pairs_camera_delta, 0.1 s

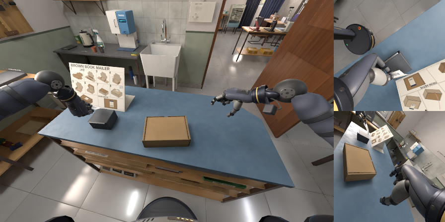R 252 -11 520, -19 55 81, -74 -62 24, 50, tips 15 2 124, 15 90 125, 6 44 74, -10 40 66, -21 39 60. L -410 -20 592, 8 -10 99, 6 -99 -11, 0, tips 14 -41 124, 17 -49 125, 7 -44 68, -10 -40 61, -21 -40 56. Base. Head 0 46. Camera 589, 0 -70 -72

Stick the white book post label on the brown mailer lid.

R: position x=+0 y=+0 z=+0 grip=-1 thumb thumb_x=+0 thumb_y=+0 thumb_z=+0 index index_x=+0 index_y=+0 index_z=+0 ring ring_x=+0 ring_y=+0 ring_z=+0 little little_x=+1 little_y=+0 little_z=+0 | L: position x=+7 y=-27 z=-21 rotation rx=-0.5 ry=-2.4 rz=-4.6 thumb thumb_x=+6 thumb_y=-35 thumb_z=-20 index index_x=+8 index_y=+34 index_z=-22 middle middle_x=+0 middle_y=+0 middle_z=-2 ring ring_x=+0 ring_y=+0 ring_z=-2 little little_x=+0 little_y=+0 little_z=-1 | base forward=+0 left=+0 turn_left=+0.0
